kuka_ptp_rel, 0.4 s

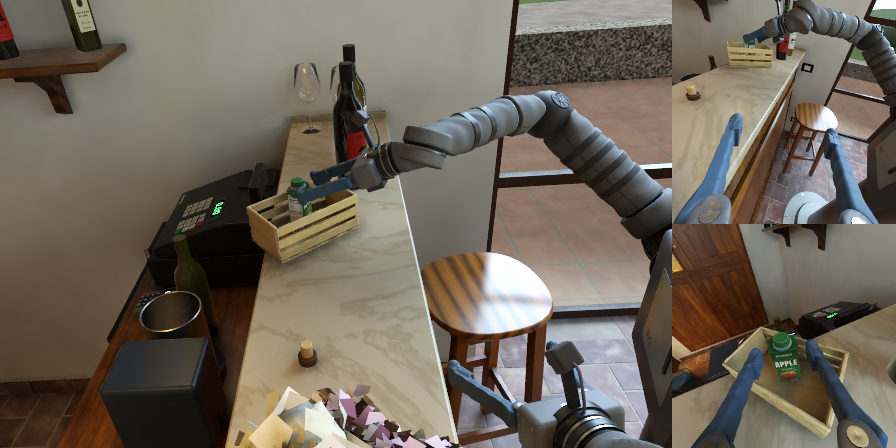R joints 129 22 -111 83 -134 69 54, 758 -94 115, 91 -1 -41, -1 -100 0, 68. L joints 32 62 27 131 -90 97 -31, 362 255 74, 46 -82 -34, -87 -49 -1, 124. Camera 395 760 603, 30 -79 -53, -95 -31 -7

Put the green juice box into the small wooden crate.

R: PTP_REL {A1 7.43, A2 2.48, A3 1.48, A4 6.90, A5 2.84, A6 6.06, A7 -1.36}
R: GRIP(97.8)
